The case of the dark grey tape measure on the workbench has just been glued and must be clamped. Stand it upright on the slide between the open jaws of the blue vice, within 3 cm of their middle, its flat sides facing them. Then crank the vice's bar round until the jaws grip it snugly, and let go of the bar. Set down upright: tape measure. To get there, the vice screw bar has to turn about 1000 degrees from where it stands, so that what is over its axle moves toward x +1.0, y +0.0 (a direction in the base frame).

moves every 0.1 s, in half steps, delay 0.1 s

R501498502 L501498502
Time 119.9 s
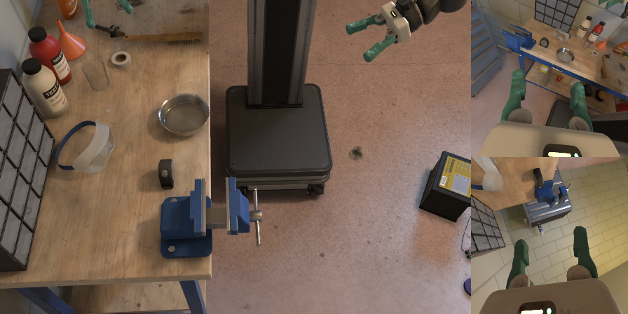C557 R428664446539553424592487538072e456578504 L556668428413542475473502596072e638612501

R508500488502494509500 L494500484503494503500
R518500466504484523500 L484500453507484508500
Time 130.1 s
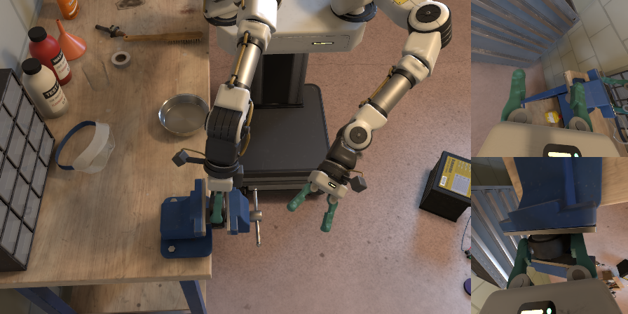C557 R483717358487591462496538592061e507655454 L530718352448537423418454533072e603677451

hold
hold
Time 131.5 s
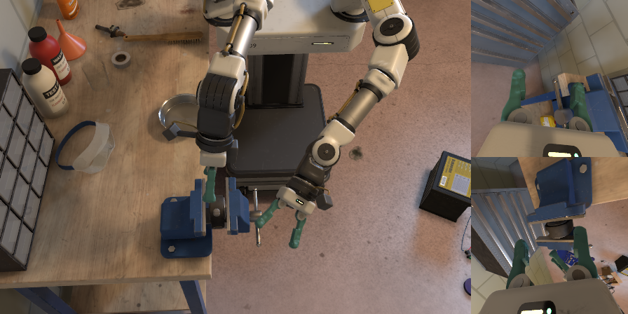C557 R479697363486591462497538592072e505647458 L512724344448537423418453533072e584681446

R459464559 L499574490
R467474547 L502592509499500498500
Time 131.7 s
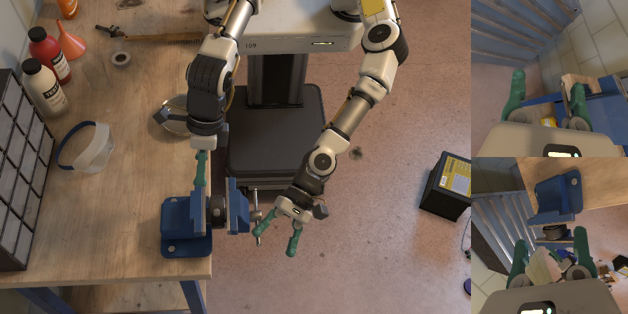C557 R475692369487591462497538592072e506642463 L511729342448537423418453533072e579684445

R481486527 L501602541
L502586570
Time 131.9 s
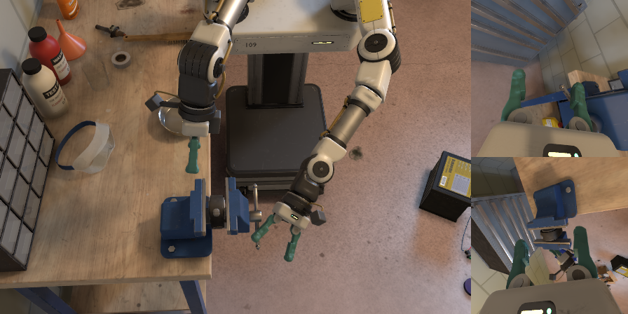C557 R472690373487591461497539592072e506638466 L511737343448536423418452533072e578692445

L497550592
L492502602
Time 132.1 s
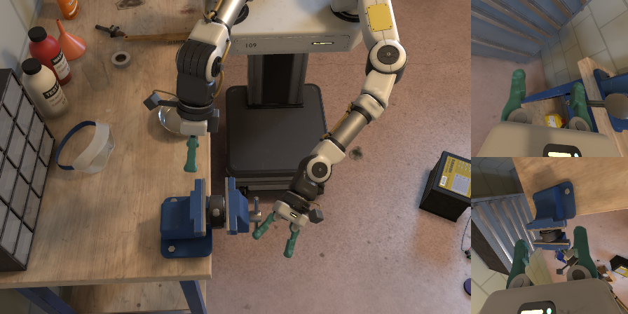C557 R472690373486592462497538592072e506638467 L512746350448538423418452532072e584701447

L490456596e569510522
L488428581e557474511
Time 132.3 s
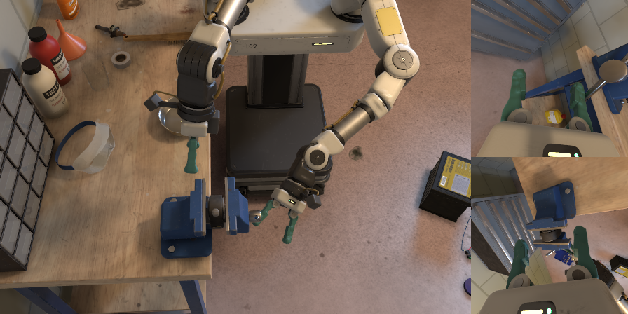C557 R472690373486592462497538593072e506638467 L512745359449537422418453532071e593707451

L489406549
L489396518
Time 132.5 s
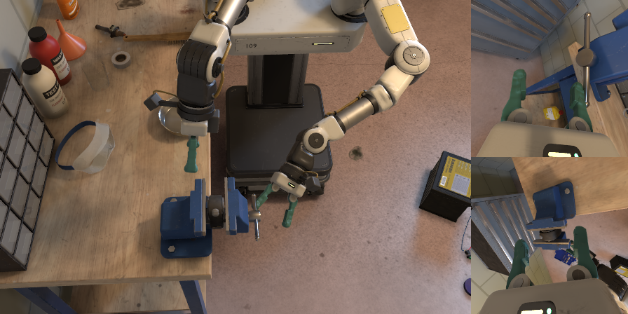C557 R472690373486592462497538593072e506637467 L511738366449537422417453532070e599706452

L493400477
L494412447
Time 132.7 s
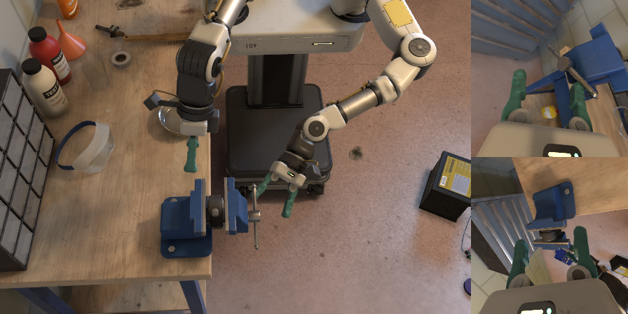C557 R472690373486592462497538593072e506637467 L511729366450538423417454532070e601700451

L497440420
L503476405
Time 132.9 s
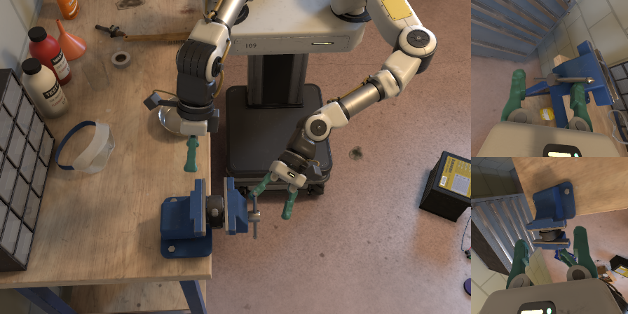C557 R472690373486591462497538592072e506637467 L510722360448538423417454533072e598692449

R500500500 L506518405
L507552420500498503500
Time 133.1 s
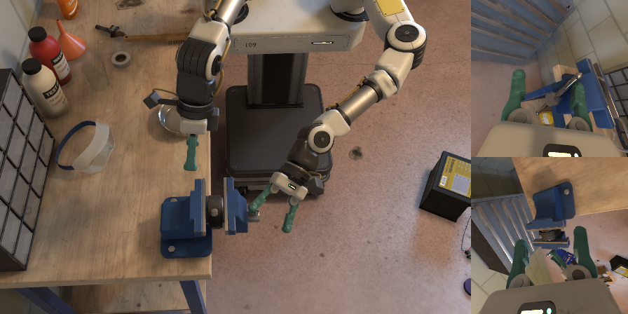C557 R472690374486591462497538592072e506637467 L509721350448537423418454534072e591687447

L508578448
R501498502 L509594479
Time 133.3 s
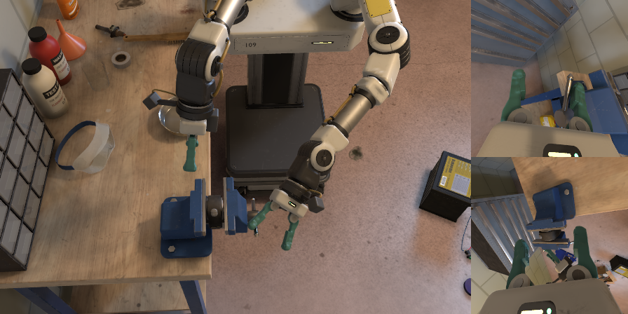C557 R471690373486591462497538592072e506638467 L509727344447537424419453534072e582687445

L506602519
L506598550
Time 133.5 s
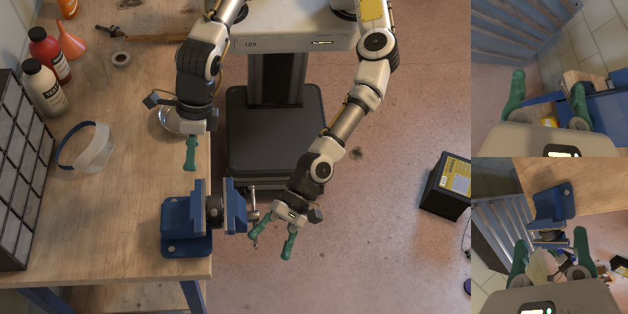C557 R471690374486591462497538592072e506638467 L509734343446536424419452534072e577691445

R502500499 L506572574
L496528596
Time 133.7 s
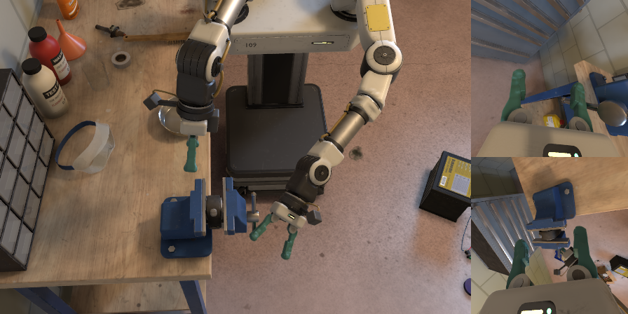C557 R472690373486592462497538593072e506638467 L510744348448537423418452532072e581702447

L494476600
L489444594
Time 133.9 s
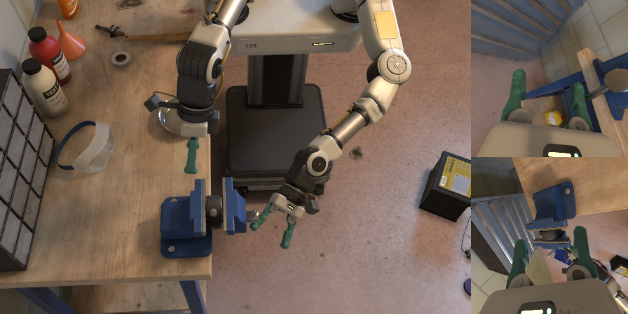C557 R472690373486592462497538593072e506638467 L511746357449537423418453532071e589711452

L488418566
R500498503 L487400537
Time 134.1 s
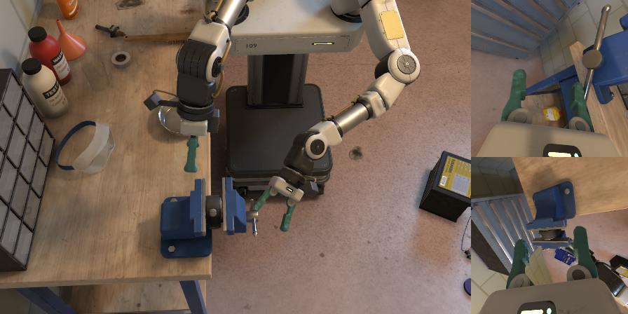C557 R472690373486592462497538593072e506637467 L510740364449537422417453531070e596714455

L490396498
L493402464
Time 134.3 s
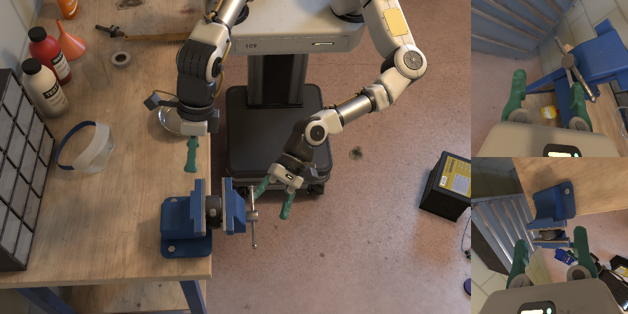C557 R472690373486592462497538593072e506637467 L510731366450538422417454531070e599711454

L495424436
L499452413
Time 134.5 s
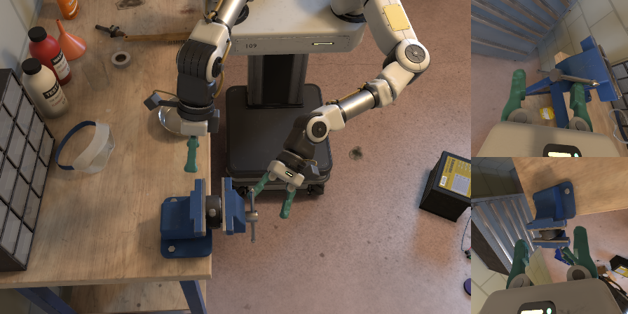C557 R472690373486592462497538593072e506637467 L509723362449538423417454533071e598704451

L503500405
R500500500 L505534408
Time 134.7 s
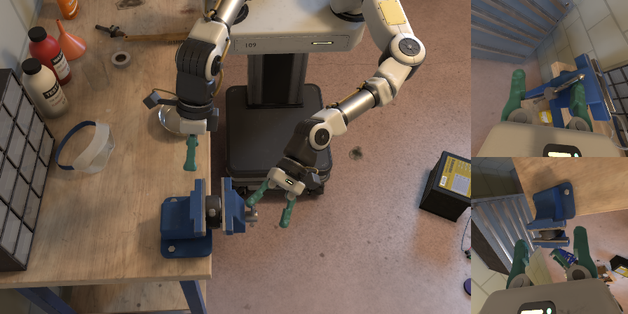C557 R472690374486591462497538592072e506637467 L508720353448538424418454534072e593698448

L508570433
L510590460
